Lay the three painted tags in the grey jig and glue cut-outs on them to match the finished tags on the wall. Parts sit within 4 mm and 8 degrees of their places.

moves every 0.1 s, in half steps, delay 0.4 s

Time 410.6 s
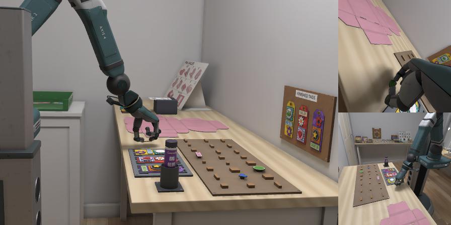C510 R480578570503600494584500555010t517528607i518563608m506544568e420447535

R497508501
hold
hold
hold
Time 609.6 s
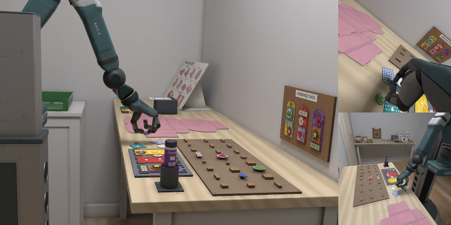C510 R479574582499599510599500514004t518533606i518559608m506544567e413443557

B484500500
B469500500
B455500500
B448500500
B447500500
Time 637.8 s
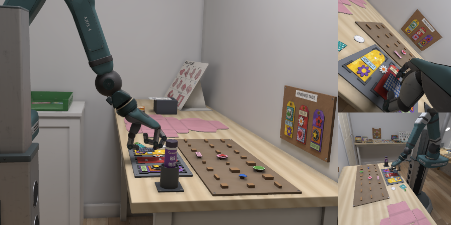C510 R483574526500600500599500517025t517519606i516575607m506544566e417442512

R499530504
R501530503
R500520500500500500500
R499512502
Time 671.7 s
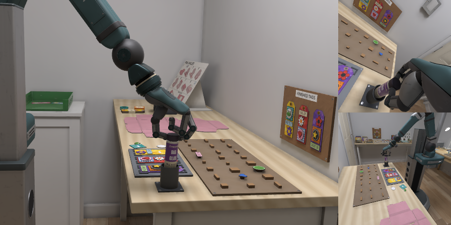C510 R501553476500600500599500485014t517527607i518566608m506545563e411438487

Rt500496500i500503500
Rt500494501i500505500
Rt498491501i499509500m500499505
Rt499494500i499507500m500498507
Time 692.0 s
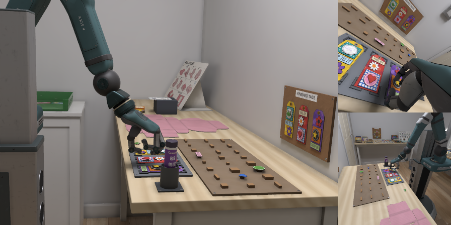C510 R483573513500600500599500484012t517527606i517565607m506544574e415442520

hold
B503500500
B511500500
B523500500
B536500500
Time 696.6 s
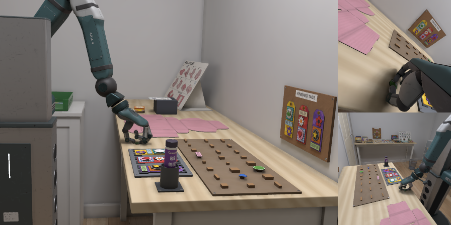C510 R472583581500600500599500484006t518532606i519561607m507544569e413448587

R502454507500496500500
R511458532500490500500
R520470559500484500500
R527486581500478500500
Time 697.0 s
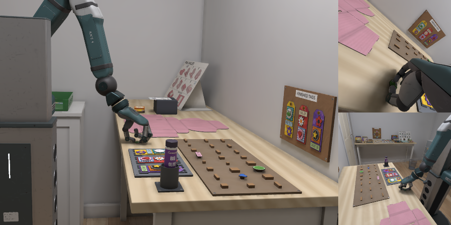C510 R472582581500600500599500484006t518532607i518561608m507544567e412447588

R529498594500476500500
R530504597500476500500
R527504592502478501500
R522504572502484501500
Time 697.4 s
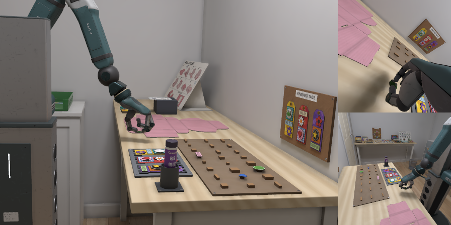C510 R474573588500600499600500491006t518532607i518561608m507544567e405442591

R514502552500490500500
R506502530501494498500
R501500513
hold
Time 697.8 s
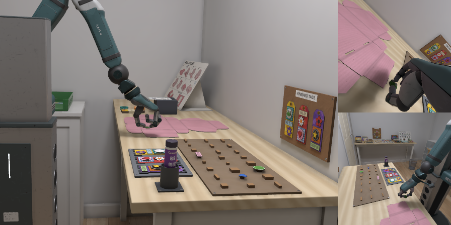C510 R480573607500600499600500509006t518532607i518561608m507544567e408444598

hold
R500500500 B499500500
B493500500
B482500500
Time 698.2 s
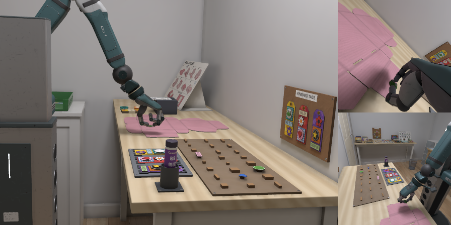C510 R482574614500600499599500514006t518532607i518561608m507544567e409445601

B470500500
B459500500
B450500500
B442500500
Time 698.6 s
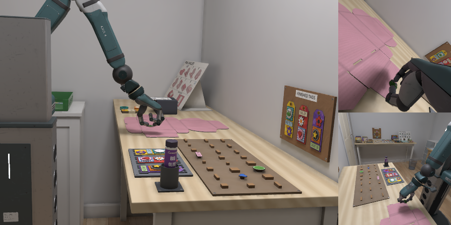C510 R483574613500600499599500514006t518532607i518561608m507544567e410445600

B438500500
B436500500
B437500500
B441500499
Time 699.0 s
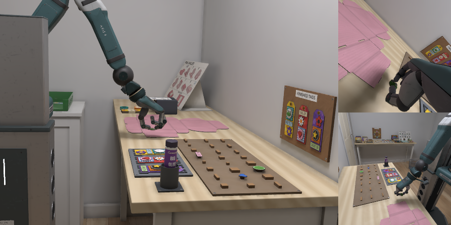C510 R485574597500600499599500514006t518532607i518561608m507544567e412445583

B447500499
B454500500
B464500500
B476500500
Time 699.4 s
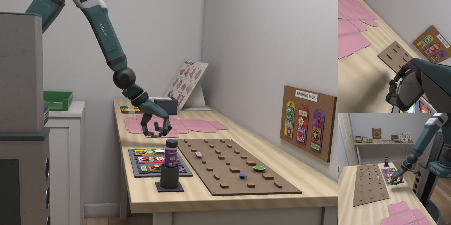C510 R490574569500600499599500514006t518532607i518561608m507544567e417445556

B489500500
hold
hold
hold
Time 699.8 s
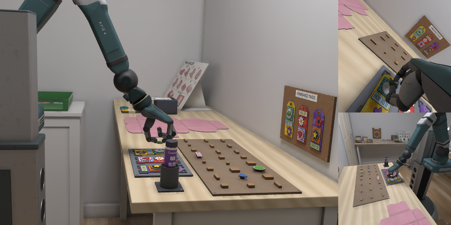C510 R493574549500600500599500514006t518532607i518561608m507544567e420445536

hold
hold
hold
R498502510500498500500
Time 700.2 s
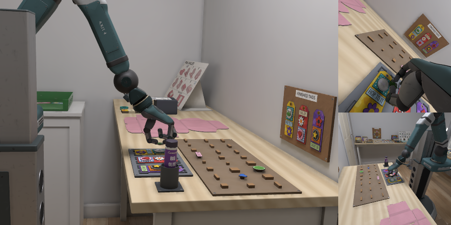C510 R493574546500600499599500514006t518532607i518561608m507544567e420445533

R496506522500496500500
R498512523500494500500
R498518516
R499520508
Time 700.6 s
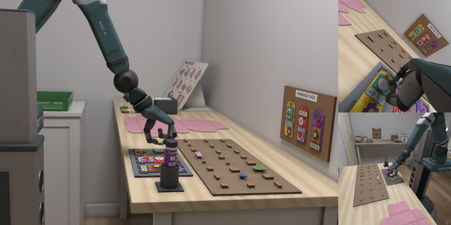C510 R493574546500600499599500514006t518532607i518561608m507544567e420445533

R501516503
R500512500
R500508500t499502499i500498499m500500499
R500504500t500501500i500499500m500500499
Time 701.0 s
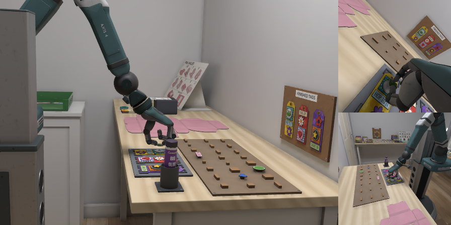C510 R493576550500600499599500517006t518532607i518561608m507544567e422447535

Rt500499500i500501500m500500501
Rt501496500i500503500m500500501
Rt500495500i499505500
Rm500500503
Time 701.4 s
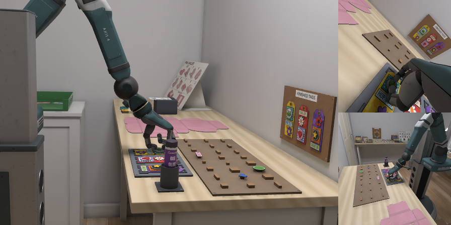C510 R493579550500600500599500517006t518532607i518561608m507544567e424448535

Rm500500505
Ri500501500m500500505
Ri500501500m500500504
hold
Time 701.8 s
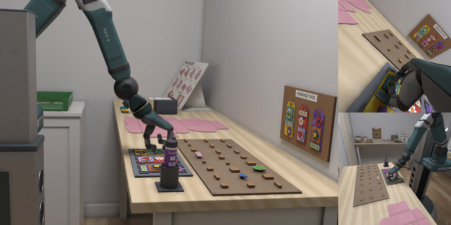C510 R493579550500600500599500517010t518528607i518564608m507544567e425448535

hold
R499494502
R497486503499500502500t499495500i499506500
R485480507500498506500t499492501i499508500
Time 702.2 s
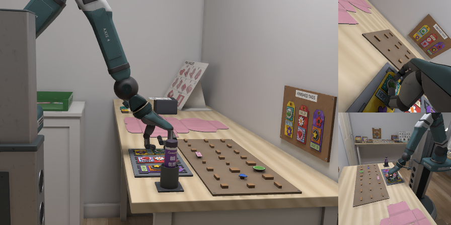C510 R493579550500600500599500517013t518527607i517566608m507543573e425448535

R472482513498496510500
R466498517498496510500t500497500
R468512516498496510500
R481516510t500500499
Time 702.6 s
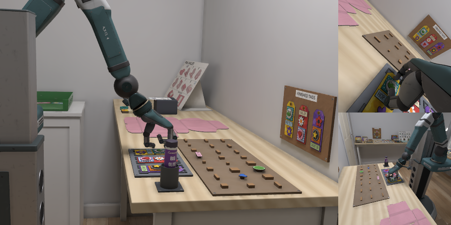C510 R492577551499600499598501517017t517524607i517570608m507543574e423448535

R494514504
R499510502499500502500
R499508502
hold
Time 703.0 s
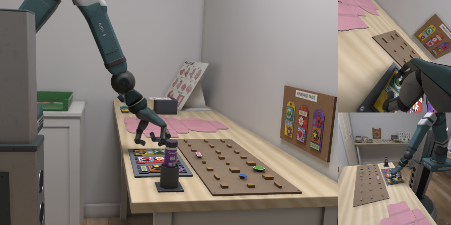C510 R485577554492600498598508520025t517519607i516575608m507543574e420445536

hold
hold
R501500498
hold
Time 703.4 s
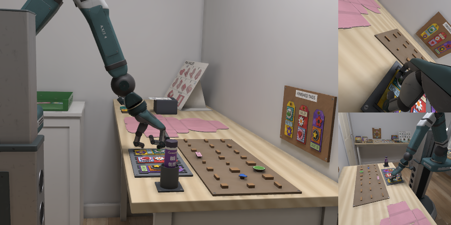C510 R485580554491600498597509520025t517519606i516575608m507543574e422447537

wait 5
R501500498
hold
hold
hold
R499500502
R500498504
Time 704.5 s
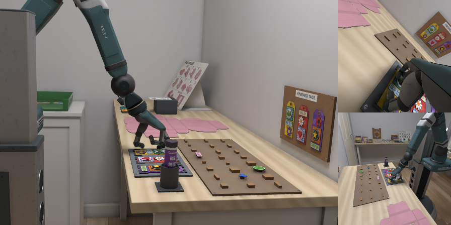C510 R485580554491600498598509520025t517519606i516575608m507543574e422447537

R500494504
R499492502
R500494500
hold
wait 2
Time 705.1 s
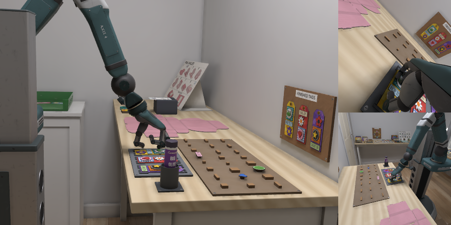C510 R485579554491600498597509520025t517519606i516575608m507543574e421446537

R497492501
R498482499
R495476490500502500500
R494476476500504500500
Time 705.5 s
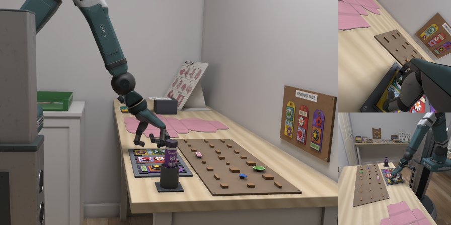C510 R485578554491600498597509520025t517519606i516575608m507543574e421446537

R488484453500510500500
R483494432500518500500
R479500415500522500500
R478500404500524500500
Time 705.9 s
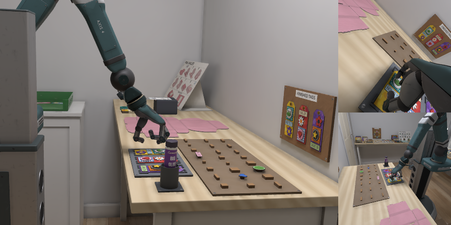C510 R484575553491600498598509519025t517519606i516575608m507543574e418444536

R476500399500526500500
R477500402500526500500
R480504411498524499500
R481510425498520499500
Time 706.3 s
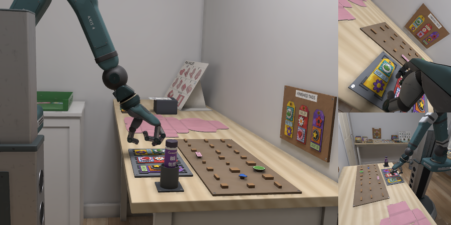C510 R480573538491600500599509506025t517519606i516575608m507543574e414442531

R489522451499512502500
R495530474
R498528489498502499500
R500518496
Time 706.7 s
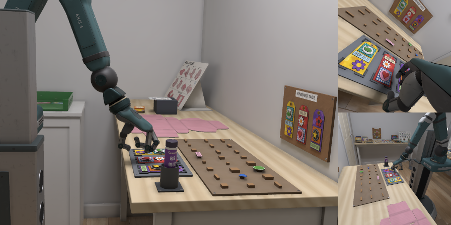C510 R476574519492600502599508487025t517519606i516575608m507543574e411440524

R499510497500500500500
R501508498
hold
hold
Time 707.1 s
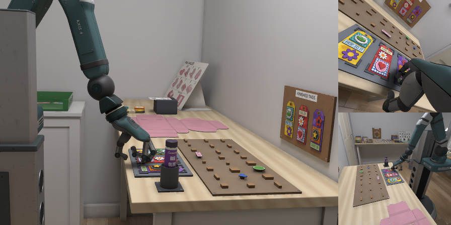C510 R475579514492600502598508483025t517519606i516575608m507543574e416443521

hold
hold
hold
R499500497
hold
